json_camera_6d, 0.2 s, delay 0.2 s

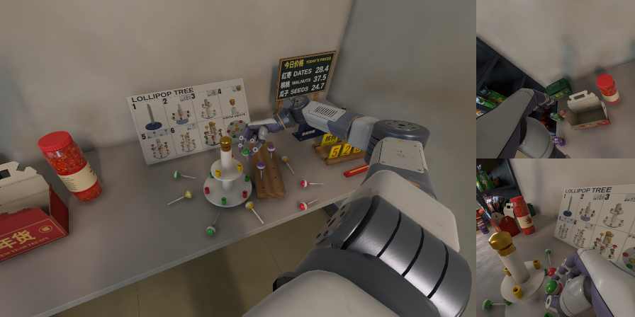R 28 -27 764, -43 90 -1, -83 -40 39, 13, tips 15 27 125, 15 64 126, 7 45 63, -10 42 56, -22 42 51. L -482 -96 232, 0 75 67, 75 44 -50, 96, tips 15 12 123, 21 -106 124, 4 -106 125, -13 -107 122, -28 -104 102. Base. Head -48 42. Camera 630, 0 -75 -66
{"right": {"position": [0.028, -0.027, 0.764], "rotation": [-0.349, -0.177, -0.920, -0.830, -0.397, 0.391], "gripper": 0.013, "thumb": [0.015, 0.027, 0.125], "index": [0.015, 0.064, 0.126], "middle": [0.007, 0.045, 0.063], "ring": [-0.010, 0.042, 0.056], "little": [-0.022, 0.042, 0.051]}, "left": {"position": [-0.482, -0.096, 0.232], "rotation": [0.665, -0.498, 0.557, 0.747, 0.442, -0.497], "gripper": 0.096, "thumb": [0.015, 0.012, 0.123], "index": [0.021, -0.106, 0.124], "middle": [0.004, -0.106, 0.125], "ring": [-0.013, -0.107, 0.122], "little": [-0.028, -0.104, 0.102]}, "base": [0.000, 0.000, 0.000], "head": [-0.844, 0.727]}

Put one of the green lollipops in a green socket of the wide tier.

{"right": {"position": [0.034, -0.019, 0.733], "rotation": [-0.246, -0.450, -0.858, -0.807, -0.396, 0.439], "gripper": 0.000, "thumb": [0.015, 0.037, 0.122], "index": [0.016, 0.054, 0.124], "middle": [0.007, 0.045, 0.063], "ring": [-0.011, 0.041, 0.057], "little": [-0.022, 0.042, 0.051]}, "left": {"position": [-0.482, -0.096, 0.233], "rotation": [0.664, -0.497, 0.558, 0.747, 0.442, -0.496], "gripper": 0.096, "thumb": [0.015, 0.012, 0.123], "index": [0.021, -0.106, 0.124], "middle": [0.004, -0.106, 0.125], "ring": [-0.013, -0.107, 0.122], "little": [-0.028, -0.104, 0.102]}, "base": [0.000, 0.000, 0.000], "head": [-0.841, 0.727]}
